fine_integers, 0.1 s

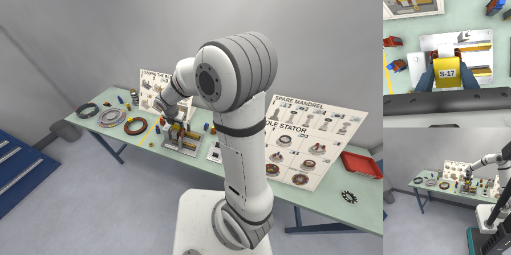R 482 275 144, 26 -8 -96, -29 -96 1, 45. Base. Head 4 49. Camera 1 155 684, 65 5 -76, 8 -100 0
48156,27494,14397,30355,-4480,4173,4456,0,0,0,780,8610

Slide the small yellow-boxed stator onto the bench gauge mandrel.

48122,27670,14473,30439,-4516,4286,5580,0,0,0,755,8614
